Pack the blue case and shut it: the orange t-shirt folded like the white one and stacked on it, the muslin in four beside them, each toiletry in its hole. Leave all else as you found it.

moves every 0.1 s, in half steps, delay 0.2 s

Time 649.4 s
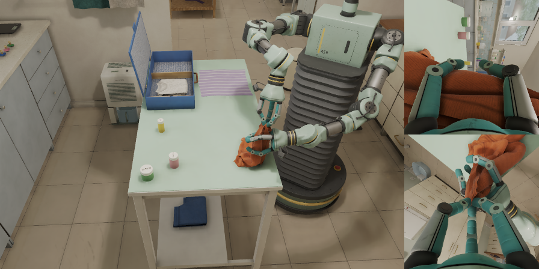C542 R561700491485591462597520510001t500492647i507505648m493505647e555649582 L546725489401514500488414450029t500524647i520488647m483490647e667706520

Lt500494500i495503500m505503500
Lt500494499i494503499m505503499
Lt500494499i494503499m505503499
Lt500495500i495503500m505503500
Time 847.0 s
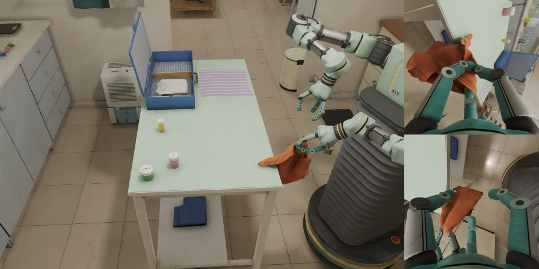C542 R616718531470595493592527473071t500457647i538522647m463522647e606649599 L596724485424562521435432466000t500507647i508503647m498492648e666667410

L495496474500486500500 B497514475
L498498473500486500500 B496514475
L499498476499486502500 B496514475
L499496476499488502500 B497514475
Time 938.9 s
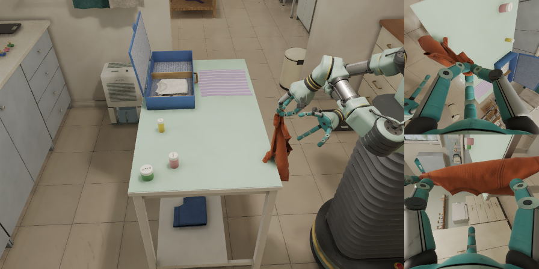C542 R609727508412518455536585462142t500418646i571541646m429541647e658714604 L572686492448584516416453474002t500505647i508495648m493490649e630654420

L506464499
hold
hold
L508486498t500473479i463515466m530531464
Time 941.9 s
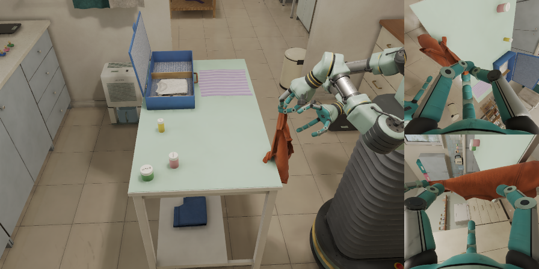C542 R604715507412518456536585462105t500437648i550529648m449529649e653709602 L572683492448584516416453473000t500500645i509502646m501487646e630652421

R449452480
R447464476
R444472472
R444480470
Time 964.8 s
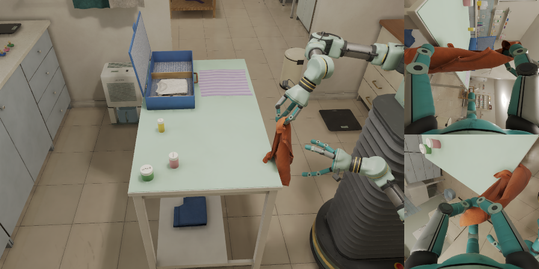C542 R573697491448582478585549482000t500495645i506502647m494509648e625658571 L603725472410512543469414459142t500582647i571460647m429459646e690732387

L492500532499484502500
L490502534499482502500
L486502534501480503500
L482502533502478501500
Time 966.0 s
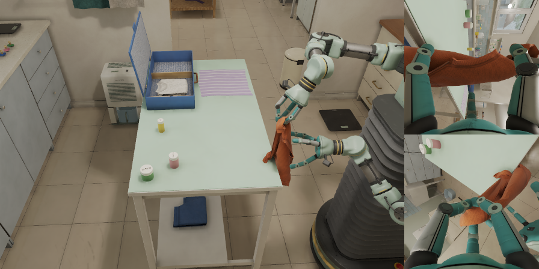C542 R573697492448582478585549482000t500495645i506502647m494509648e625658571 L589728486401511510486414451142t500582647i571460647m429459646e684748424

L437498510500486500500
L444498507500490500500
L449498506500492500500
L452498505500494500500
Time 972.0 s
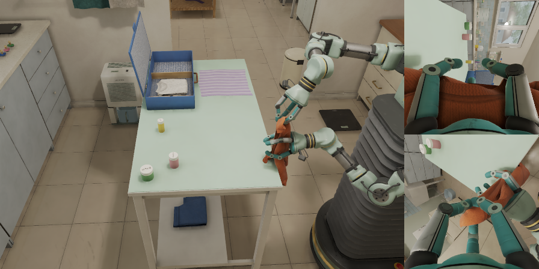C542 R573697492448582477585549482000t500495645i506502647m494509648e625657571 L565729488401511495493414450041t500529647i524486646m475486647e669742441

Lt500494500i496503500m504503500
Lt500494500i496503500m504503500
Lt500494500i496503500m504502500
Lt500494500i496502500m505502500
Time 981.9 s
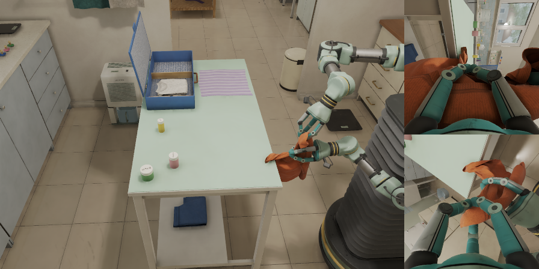C542 R599718493450584479586547483000t500495645i507501647m494509648e639669575 L594744493401510494494414450000t500503648i505495648m495495648e693748439

R516492501 L525500501
R512492500
hold
hold
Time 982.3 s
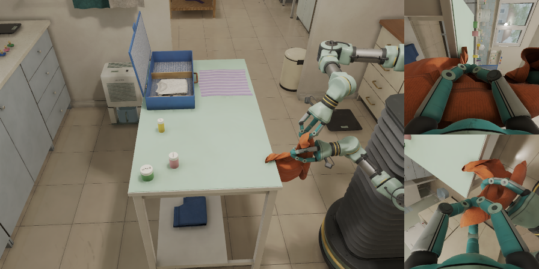C542 R600718493450584479586547483000t500495645i507501647m494509648e639669575 L596744493401510494494414450000t500503648i505495648m495495648e694748438

hold
hold
hold
R513492499 L521498504
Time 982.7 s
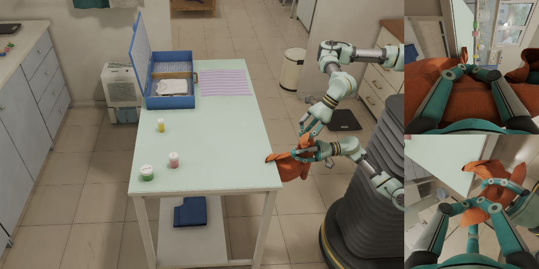C542 R600718493450584479586547483000t500495645i507501647m494509648e639669575 L596744492401510494494414450000t500503648i505495648m494495648e694748438

R518492497 L528498504
R518492497 L528500504
hold
hold
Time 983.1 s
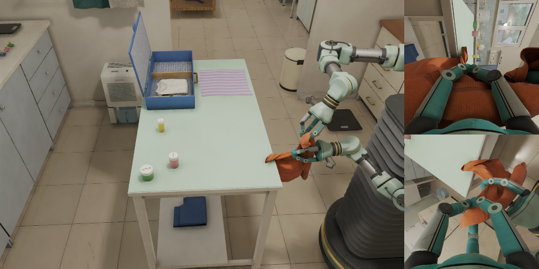C542 R601718493450584479586547483000t500495645i507501647m494509648e639669575 L597744492401510494495414450000t500503648i505495648m494495648e694748438

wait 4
R514490500 L526498507
R519490500 L534498507
R519490500 L534500507
R514490500
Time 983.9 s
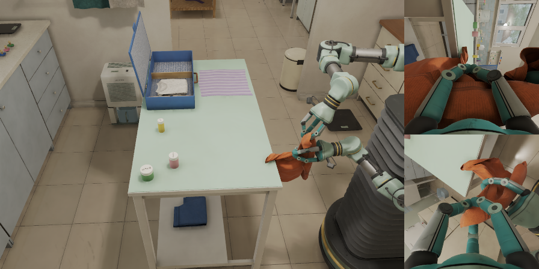C542 R602718493450584479586547483000t500495645i507501647m494509648e639668575 L598744492401510494495414450000t500503648i505495648m494495648e695748438

hold
hold
hold
hold
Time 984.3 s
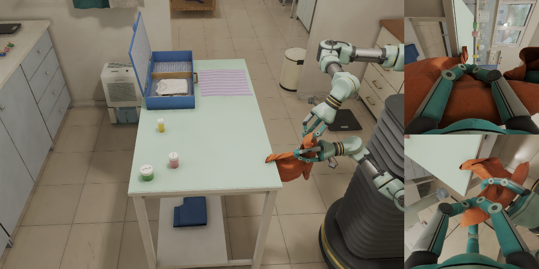C542 R603718493450584479586547483000t500495645i507501647m494509648e639668575 L599744492401510494495414450000t500503648i505495648m494496648e696749438

hold
hold
R514488500 L527500505e503500495
R519486500 L532500506e503500492
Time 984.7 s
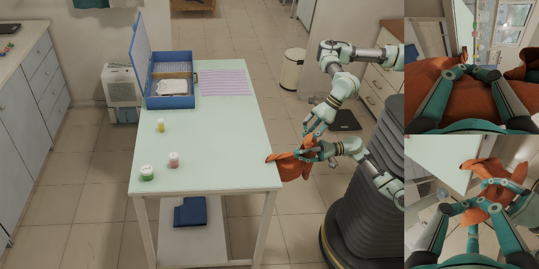C542 R603718493450584479586547483000t500495645i507501647m494509648e639668575 L599744492401509494495414450000t500503648i505495648m494496648e696749438

L532500506e503500492
Le503500495
L526500507
hold
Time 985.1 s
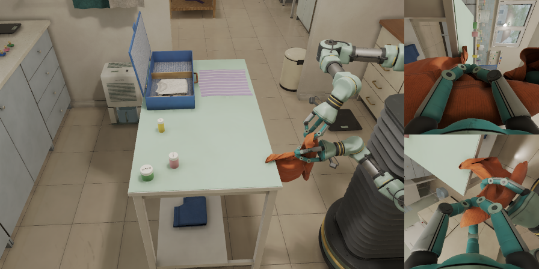C542 R605718493450584479586547483000t500495645i507501647m494509648e639668575 L600743492401509494495414450000t500503648i505495648m494496648e696749437

hold
hold
hold
hold
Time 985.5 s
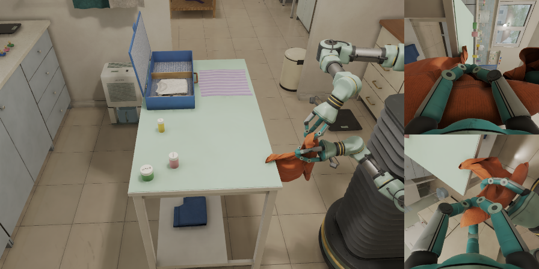C542 R605718493450584479586547483000t500495645i507501647m494509648e639667575 L601743492401509493495414450000t500503648i505495648m494496648e696749437

R514486500 L531502507
R517486499 L535502508e503502492
R517486499 L535502508e503500492
Lm539523460
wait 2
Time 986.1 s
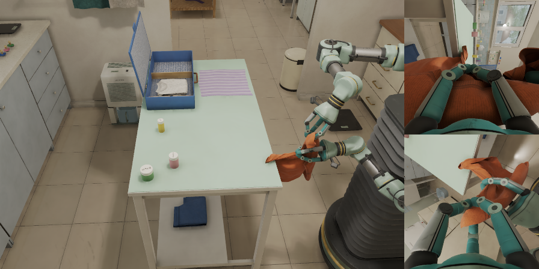C542 R606718493450584479586547483000t500495645i507501647m494509648e639667575 L601743492401509493495414450000t500503648i505495648m494496648e696749436

hold
hold
hold
hold
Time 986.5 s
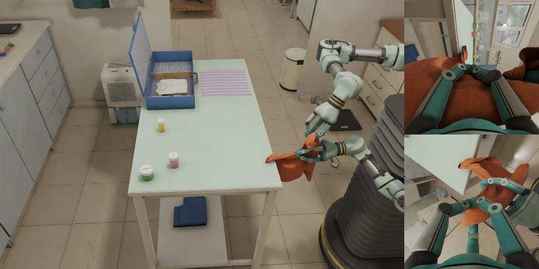C542 R606718493450584479586547483000t500495645i507501647m494509648e639667575 L602743492401509493496414450000t500504648i505496648m493496648e696748436

R514484500 L534502507
R519484500 L540502508e504502493
R519484500
hold
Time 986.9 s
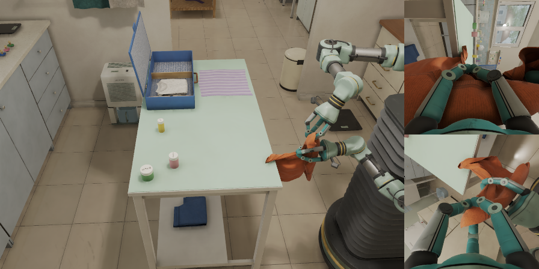C542 R606718493450584479586547483000t500495645i507501647m495509648e639667575 L602743492401509493496414450000t500504648i504496648m493496649e696748436

hold
R512484500
hold
hold
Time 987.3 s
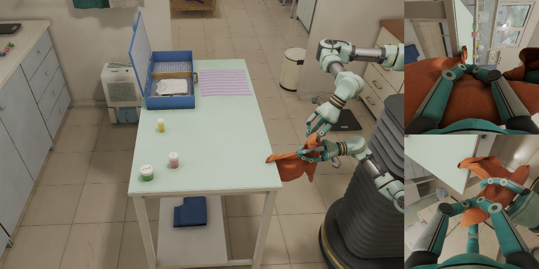C542 R607718493450584479586547483000t500495645i507501647m495509648e639667575 L603743492401509493496414450000t500504648i504496648m493497649e695748435

hold
hold
hold
R513482501 L534504510
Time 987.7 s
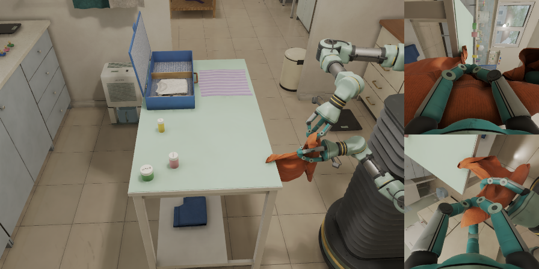C542 R607718493450584479586547483000t500495645i507501647m495509648e639667575 L603743492401509493496414450000t500504648i504496648m493497649e695748435

R516482501 L537504509
hold
hold
hold
L534504510m540522459
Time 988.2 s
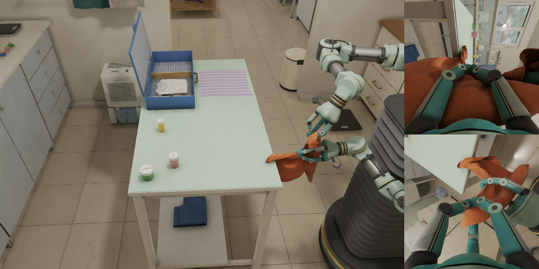C542 R608717493450584479586547483000t500495645i507501647m495509648e639666575 L603743492401509493496414450000t500504648i504496648m493497649e695748435

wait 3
R510482499
R513482499 L536504511
R513480499 L539504510e503502495
R515480498 Le503500492
hold
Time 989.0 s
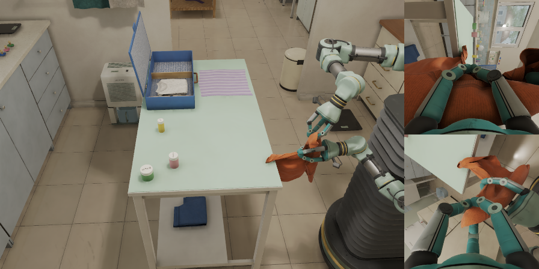C542 R608717493450584479586547483000t500495645i507501647m495510648e639666575 L603743492401509493496414450000t500504648i504496648m493497649e696748435

hold
hold
L536506511
hold
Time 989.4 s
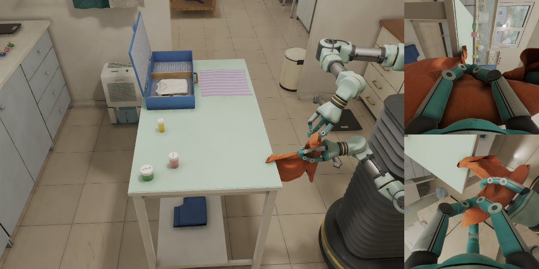C542 R608717492450584479586547483000t500495645i507501647m495510648e639666575 L604743492401509493496414450000t500504648i504496648m493497649e695748434

hold
hold
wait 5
B499500500
B491500500
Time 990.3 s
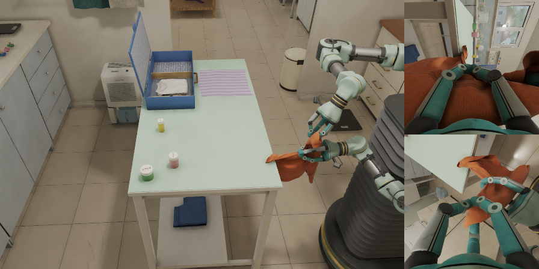C542 R608717492450584479586547483000t500495645i508500647m498511648e639666575 L604743492401509493496414450000t500504648i504496648m493497649e695748434

B481500500
B477500500
B484500500
Ri461482462
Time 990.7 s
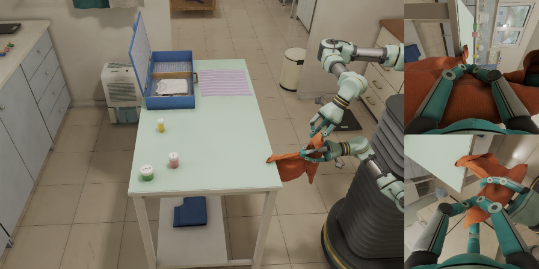C542 R612718492450584479587547483000t500495645i508500647m498511648e643666575 L608743492401509493496414450000t500504648i505496648m492498649e698748435

Lm544516458
hold
hold
hold
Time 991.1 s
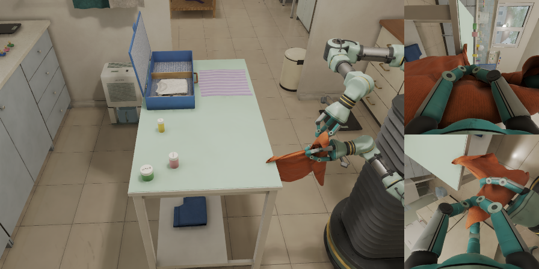C542 R615718493450584479587547483000t500495645i508500647m499511647e647666575 L611743493401510493495414450000t500503647i502493648m487503650e702748435

hold
hold
hold
L534506510
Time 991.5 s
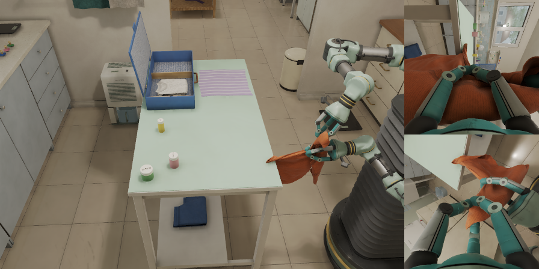C542 R616717493450584479586547483000t500495645i508500647m499511647e646666575 L612743493401509493495414449000t500503647i502493648m487503650e702748435

hold
hold
hold
R509488501 L507494500500500500500
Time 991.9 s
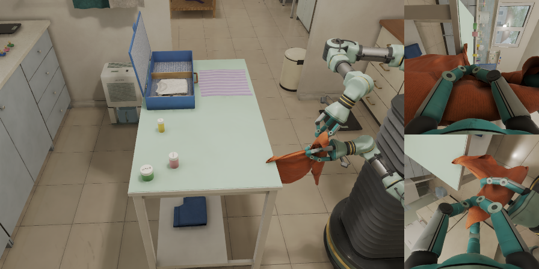C542 R616717493450584479586547483000t500495645i508500647m499511647e647666575 L611743493401510493495414449000t500503647i502493648m487503650e702748435

hold
hold
hold
hold
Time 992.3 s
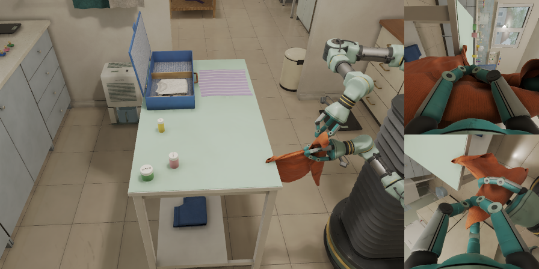C542 R616718493450584479586547483000t500495645i508500647m499511647e647666575 L610742492401509492496414449000t500502647i502493648m487503649e701747435

hold
hold
R512486500
hold
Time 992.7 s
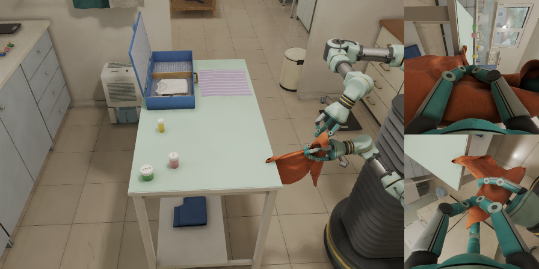C542 R616718493450584479586548483000t500495645i508500647m499511647e647667575 L610742492401509492496414449000t500502647i501493648m488503649e701747435

hold
hold
hold
hold
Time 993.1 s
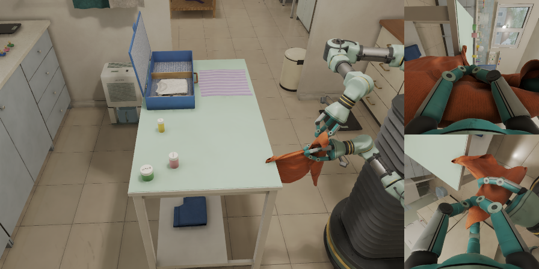C542 R616718493450584479586548483000t500495645i508499647m500511647e647667575 L610742492401509492496414449000t500502647i501493648m488503649e701747435

hold
hold
hold
hold
hold
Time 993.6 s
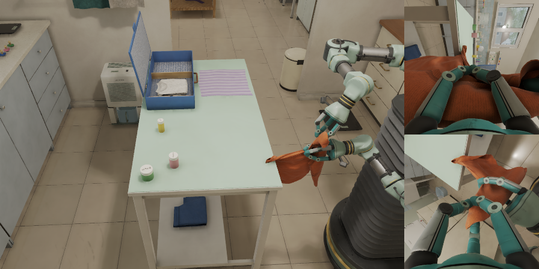C542 R616717493450584479586548483000t500495645i508499647m500511647e647667575 L610742492401509492496414449000t500502647i501493648m488503649e701747435

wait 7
R512492500 L535506505
R513494501 L543512506
R513494501 L545512507
hold
R511488502
hold
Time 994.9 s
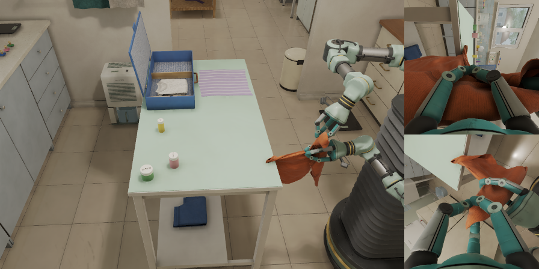C542 R616718493450584479586547483000t500495645i508499647m500511647e647667575 L611743492401509492496414449000t500502647i501493648m487503649e703748435

hold
hold
hold
hold
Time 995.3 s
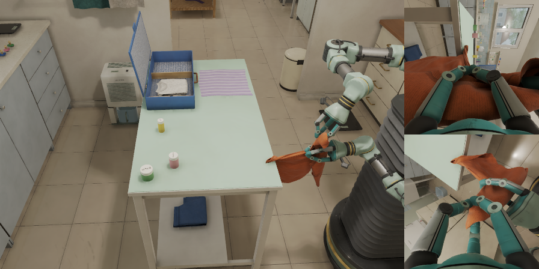C542 R616719493450584479586547483000t500495645i508499647m500511647e647667575 L611743492401509491496414449000t500502647i501493648m487503650e703748435

hold
R514484500 L536500506
R515480498 L538500507
R515480498
